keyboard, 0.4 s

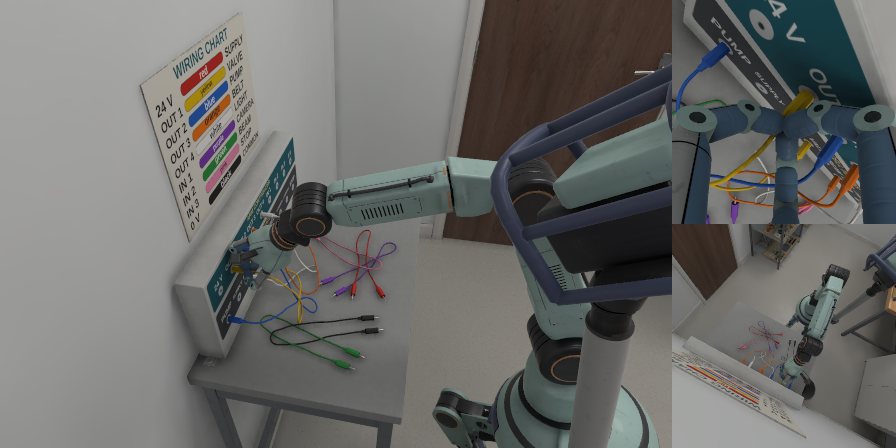R -200 665 645, -60 78 18, -12 -31 94, 2, tips 0 -9 133, 7 4 129, -7 7 134. Base. Camera 829, -1 64 77, 100 2 0

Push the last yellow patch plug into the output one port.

> a9 r1 w2 i2 j6 x2
